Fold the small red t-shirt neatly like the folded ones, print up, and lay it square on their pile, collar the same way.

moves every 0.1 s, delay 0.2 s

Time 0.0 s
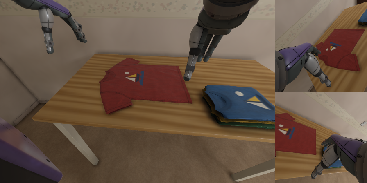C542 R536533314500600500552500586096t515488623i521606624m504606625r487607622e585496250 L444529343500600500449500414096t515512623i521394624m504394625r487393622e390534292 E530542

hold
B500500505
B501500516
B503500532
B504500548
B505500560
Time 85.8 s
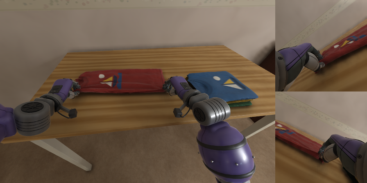C545 R534587341475580554492443581000t515549621i521557626m504554624r487550622e570604237 L431587338494582557509557419000t517456622i523440626m505442626r487448622e381530249 E494545

Re500500499 L500500498
hold
hold
hold
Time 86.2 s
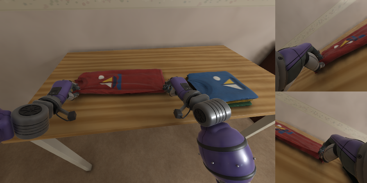C545 R534587341475580554492443582000t515549621i521557626m504554624r487550622e570604236 L431587336494582557509557418000t517456622i523440626m505442626r487448622e381530248 E494545

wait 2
R500500499t505525486i499477490m501492496r500501500 L500500499t502471484i497524490m500512494r500500499
R500500498499500500500t502506497i499490496m501499499r500507500 L500500498499500500500t500489495i497512495m499505497r500495500
R500500498498500499500t500492503i500498499m501502501r500508500 L500500498498500500500t498505501i499503499m499501499r500493500
R500500498498500499500t500481504i501506500m501509501r501508499 L500500498498500500500t499514502i502495499m499493499r501491499
R500500498498500500500t500485504i501501499m500504501r500503500e509497502 L500501498498500500500t499510502i502499500m500498500r500496500
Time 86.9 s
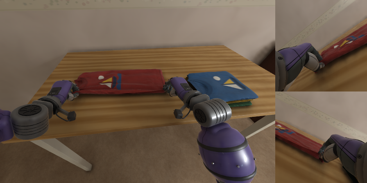C545 R534587340475581553492443582000t515548621i520557626m504554625r487553622e570604236 L431587336494583556509556418001t516457622i519440626m504442626r487446622e381530248 E494545

R500500497497500500500t500484502i500506500m500508500r500507500e512496503 L501500497498500500500t499513501i501493500m500493500r500493500
R501500497t500497500i500501500m500501500r500503501e511496503 L501499497497500500500t500504500i500498500m500498500r500496500
R501500497497500500500t500495500i500506500m500506500r500508500e511496504 L500499496496500499500t500507500i500493500m500493500r500491500
R501499496495500500500t500501500i500502500m500501500r500502500e512495506 L501499496496500499500t500501500i500498500m500498500r500497500
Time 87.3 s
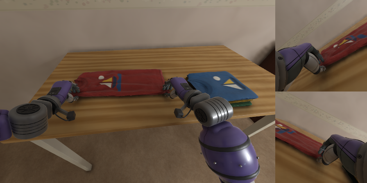C545 R534587339476583550492447584018t515529625i521562625m504563625r488562622e573603237 L431587335494585553509553416021t515472624i521436625m504436625r488436622e380529247 E494545

R500498495495499499500t500495500i500507500m500507500r500507500e512494508 L501498495496500499500t500506500i500493500m500493500r500493500
R500497494495499499500t500499500i500501500m500501500r500501500e512494507 L501497494495500500500t500502500i500498500m500498500r500498500
R501496494494500499500t500493500i500506500m500506500r500507500e512493510 L500496494494500500500t500507500i500493500m500493500r500493500
R501494494494500499500t500499500i500501500m500501500r500501500e512492513 L500494494494500499500t500502500i500498500m500498500r500498500
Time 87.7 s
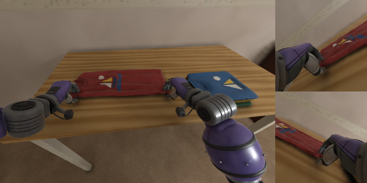C545 R534587337476586545491452587024t515528625i521566625m504567625r488567622e577601240 L431587333495587548509549413029t515475624i521431625m504431625r488431622e380528246 E494545

R500492495493500500500t500494500i500506500m500506500r500506500e512491517 L500492495493500499500t500507500i500493500m500493500r500493500
R500490495493500499500t500499500i500501500m500501500r500501500e512489519 L501490496493500499500t500502500i500498500m500498500r500498500
R500490497494500498500t500494500i500506500m500506500r500506500e510489518 L502491498494500500500t500506500i500494500m500494500r500494500
R500491499496500498500t500499500i500501500m500501500r500501500e509489517 L501491499496500500500t500502500i500499500m500498500r500499500
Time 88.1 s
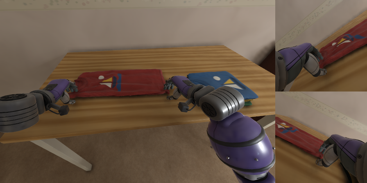C545 R535584334477590537491460591032t515523625i521571625m504571626r488571622e582598245 L431584330496592540510540409040t515480624i521425625m504426625r488425622e379525244 E494545

R499490501496501498500t500494500i500506500m500506500r500506500e508488520 L501491500496500500500t500506500i500495500m500495500r500495500
R499489501495501497500t500499500i500501500m500501500r500501500e506487523 L501490501495500499500t500502500i500498500m500499500r500498500
R498488502494501497500t500494500i500506500m500506500r500506500e505485526 L500488502494500499500t500506500i500494500m500494500r500494500
R498487501494501497500t500499500i500501500m500501500r500501500e504483527 L500487502494500499500t501502500i500498500m500498500r500498500
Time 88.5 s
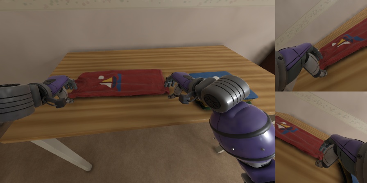C545 R535580333480593531490467594041t515519625i521575626m504575626r488576622e586593253 L432581329496594533510533406049t514485624i521421625m504421625r487421622e380522244 E494545

R498485501494501496500t500493500i500506500m500506500r500506500e506480528 L500486502494500500500t501507500i500493500m500493500r500493500
R498485501494500496500t500498500i500501500m500501500r500501500e507476528 L501485502493500500500t500502500i500498500m500499500r500498500
R498485502493500496500t500493500i500506500m500506500r500506500e506474528 L501485502493500499500t500507500i500494500m500494500r500494500
R498485503493500495500t500499500i500501500m500501500r500501500e504472528 L500484503493500499500t500502500i500499500m500498500r500499500
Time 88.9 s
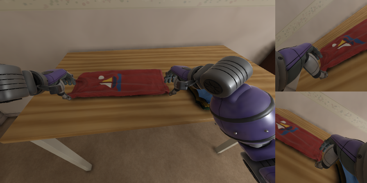C545 R534575334486596522490476597050t515515625i521579626m504579626r488580622e588585264 L432575330497597524510524404059t515490624i521416626m504416625r487415622e380517245 E494545

R498485505493501495500t500494500i500506500m500506500r500506500e503472526 L500485504493500499500t500507500i500493500m500493500r500493500
R499485506494501496500t501498500i500502500m500502500r500502500e501473523 L500486504493500499500t500502500i500498500m500498500r500498500
R499487506494500497500t501493500i500507500m500507500r500507500e499477519 L499487505493500499500t500507500i500493500m500493500r500493500
R499487507494500497500t500497500i500502500m500502500r500502500e497479518 L499486505494500500500t500503500i500498500m500498500r500498500
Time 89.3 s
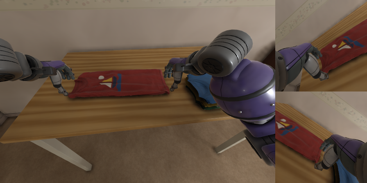C545 R533568335492599513490487599058t514510625i521584626m504584626r487584622e590574276 L432569331499599514510514401069t515495624i521411626m504411625r487410622e382512246 E494545

R499489507495500497500t500493500i500507500m500507500r500507500e495481516 L499488505494500500500t500508500i500493500m500493500r500493500
R499489507495500497500t500496500i500504500m500503500r500503500e495482514 L499489505495500499500t500503500i500498500m500498500r500498500
R499491506496500497500t500491500i500509500m500509500r500509500e497484511 L499492504496500499500t500507500i500493500m500493500r500493500
R500493504497500498500t500490500i500510500m500510500r500510500e498487508 L500493503497500500500
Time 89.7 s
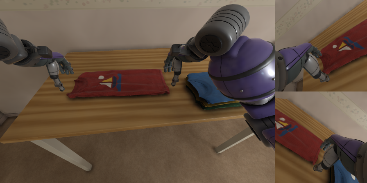C545 R533563337497600504490496599070t515504625i521589626m504589626r487590622e590564284 L432563332500600504510504401081t515502624i521405626m504406625r487405622e384507249 E494545

R500496503498500499500e500492505 L500495502498500500500
Re500497502 L500498501
R500500500
hold
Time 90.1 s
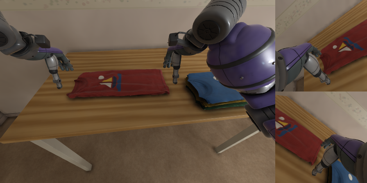C545 R533560339500600500490500599091t515494625i521600626m504600626r487600622e589559287 L432560333500600500510500401092t515507624i522400626m504400625r487400622e386505250 E494545

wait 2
R498500500500501501500
R496500501499503503500
R494501501498505505500e499498501
R493501501497506507500e500497501
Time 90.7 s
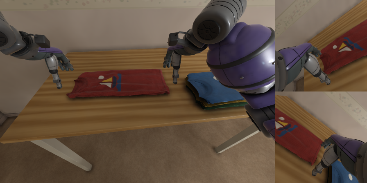C545 R533560339499600500490500600092t515494625i521601626m504600626r487601622e588559288 L432561333500600500510500401092t515507624i522400626m504400625r487399622e386505251 E494545

R491500502497507508500e499497502
R489500503496509509500e496497504
R487501503495511511500e496497504
R485501502494513513500e496497504
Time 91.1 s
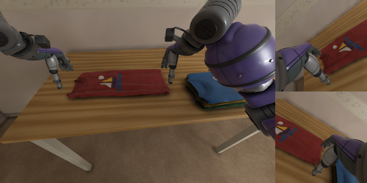C545 R529561340488599496500504600092t515494625i521601626m504600626r487601622e587558289 L432561333500600500510500401092t515507624i522400626m504400625r487399622e386506251 E494545

R485500503493514514500e496496504
R484499504493516514500e496495504
R483500504491518515500e495495505
R482499505490519516500e494495505
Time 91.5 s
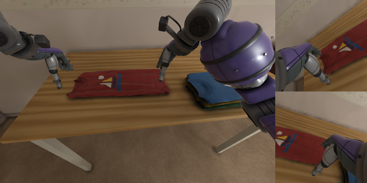C545 R523561340470595492516514598092t515494625i521601626m504600626r487601622e586557290 L432561333500600500510500401092t515507624i522400626m504400625r487399622e386505251 E494545

R481499505489521516500e493494506
R481499506488523517500e494493506
R482499506487524517500e495493505
R483499507486526517500e494493505
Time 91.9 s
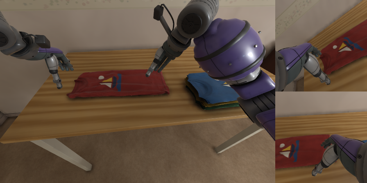C545 R514560342447584491537533587092t515494625i521601626m504600626r487601622e583554292 L432561333500600500510500401092t515507624i522400626m504400625r487399622e386505251 E494545

R483498507485528516500e493492506
R483500508483529516500e491492507
R484499508482531516500e492491506
R486500508481532515500e493491506
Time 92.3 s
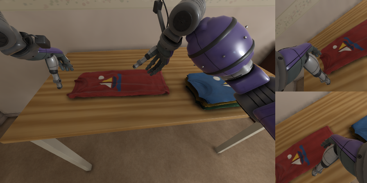C545 R506559346426567499554560559092t515494625i521601626m504600626r487601622e581551295 L432561333500600500510500401092t515507624i522400626m504400625r487399622e386506251 E494545

R487500508480533514500e493490506
R489501508479534514500e492490506
R490501507478535513500e492490505
R491503505478535511500e492490505
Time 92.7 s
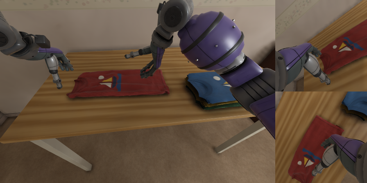C545 R499558350417552520555583513092t515494625i521601626m504600626r487601622e577547298 L432561333500600500510500401092t515507624i522400626m504400625r487399622e386505251 E494545

R492503505478535510500e492489505
R494503504478536509500e492489505
R495503503477536508500e492489505
R495503501476536507500e492489504
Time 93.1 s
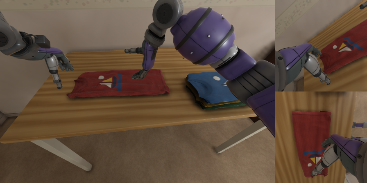C545 R495559354426548547531586461092t515494625i521601626m504600626r487601622e574543300 L432561333500600500510500401092t515507624i522400626m504400625r487399622e386505251 E494545

R495502500477535506500e492489504
R495502499477535506500e492489504
R495502498477534505500e493490503
R495500497477534504500e492489503
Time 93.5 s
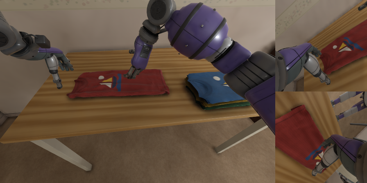C545 R494561355450560562492568427092t515494625i521601626m504600626r487601622e571538302 L432561333500600500510500401092t515507624i522400626m504400625r487399622e386505251 E494545

R495500496478532504500e493490503
R495499496479531503500e494491502
R495498497480529503500e494491502
R495496497480528503500e494491502
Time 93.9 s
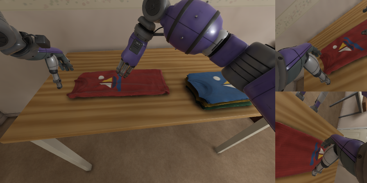C545 R492562353478580556445537425092t515494625i521601626m504600626r487601622e567533303 L432561333500600500510500401092t515507624i522400626m504400625r487399622e386505251 E494545

R494496496481527502500e495492501
R494496496483525502500e495492502
R494495497484523502500e496493501
R495494498485521502500e496493501
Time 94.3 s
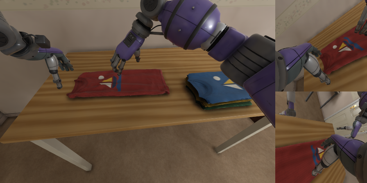C545 R491561351493592539419517443092t515494625i521601626m504600626r487601622e565530304 L432561333500600500510500401092t515507624i522400626m504400625r487399622e386505251 E494545

R495495499486519501500e496495500
R495495499488517501500e496495501
R495496499489515501500e496495501
R496496499491512501500e498495500
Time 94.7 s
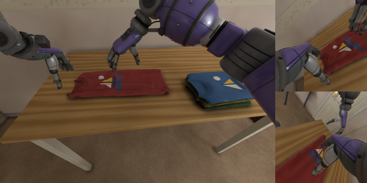C545 R488559350500599516404504472092t515494625i521601626m504600626r487601622e563527304 L432561333500600500510500401092t515507624i522400626m504400625r487399622e386506251 E494545

R497496500493510501500
R497497500494508501500
R498498500496505500500
R499499500498503500500
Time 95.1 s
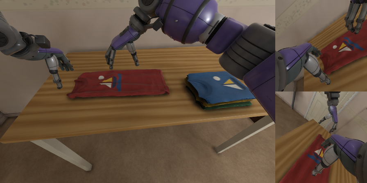C545 R487557349500600503401500489092t515494625i521601626m504600626r487601622e562525304 L432561333500600500510500401092t515507624i522400626m504400625r487399622e386506251 E494545

hold
hold
hold
L499500500
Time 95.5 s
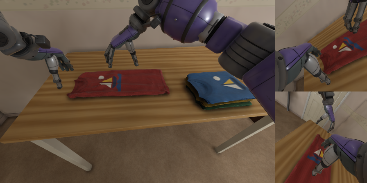C545 R486557349500600500400500493092t515494625i521601626m504600626r487601622e562525304 L432561333500600500510500401092t515507624i522400626m504400625r487399622e386505251 E494545

L496499499
L492498498500499501500
L487497496499498502500
L483496495499498502500e496497489
L479496493499498502500e496495486
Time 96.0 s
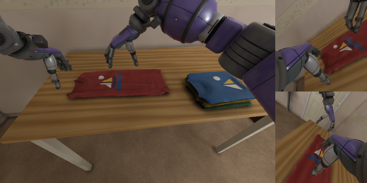C545 R486557349500600500400500493092t515494625i521601626m504600626r487601622e562525304 L429560333499600500511500401092t515507624i522400626m504400625r487399622e385506249 E494545

L476495491499498502500e495496483
L473495489499497502500e494498481
L471495487499497501500e493501479
L470497485499497501500e492504477
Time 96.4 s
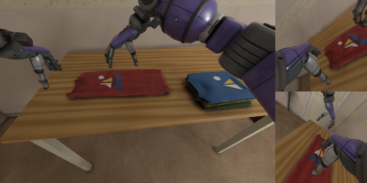C545 R486557349500600500400500493092t515494625i521601626m504600626r487601622e562525304 L421558330497600499514499401092t515507624i522400626m504400625r487399622e383504244 E494545

L470498483498498500500e492505475
L471499482498498499500e493506475
L474501481498498498500e493509475
L477504480498500497500e493514476
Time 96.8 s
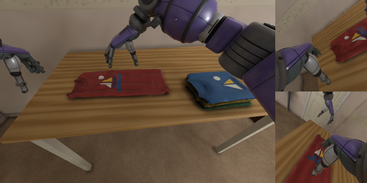C545 R486557349500600500400500493092t515494625i521601626m504600626r487601622e562525304 L407557323497600497518497402092t515507624i522400626m504400625r487399622e379507231 E494545

L481507480498501495500e493519476
L487510482498502494500e494522480
L494512484498504493500e495524483
L501514487499507492500e496526486
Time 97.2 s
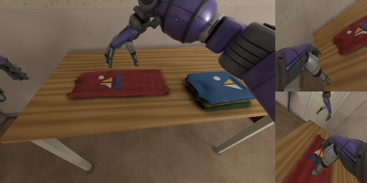C545 R486557349500600500400500493092t515494625i521601626m504600626r487601622e562525304 L399558315501600495518495402092t515507624i521400626m504400625r487399622e377512223 E494545

L508515490500509492500e498528492
L515514494500511491500e498529498
Re499501500 L522514498501513491500e499530503
L529513501501516491500e501532510
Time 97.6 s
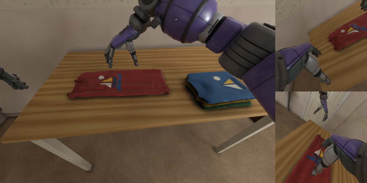C545 R486557349500600500400500493092t515494625i521601626m504600626r487601622e562525304 L399565310512599493508492401092t515507624i521400626m504400625r487399622e375524217 E494545

L535507505503518491500e502529514
L541505507504520492500e503525519
L545503508504521493500e505523525
L549498509505523494500e506519529
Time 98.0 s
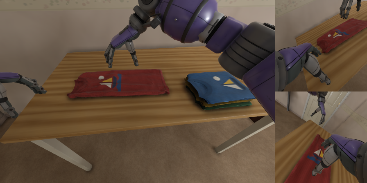C545 R486557349500600500400500493092t515494625i521601626m504600626r487601622e562525304 L411569310523597491484494401092t515507624i521400626m504400625r487399622e375537220 E494545

L550495508506524496500e508515533
L550492506506524497500e509510534
L549490504506524498500e509504533
L548489502507524500500e510499534
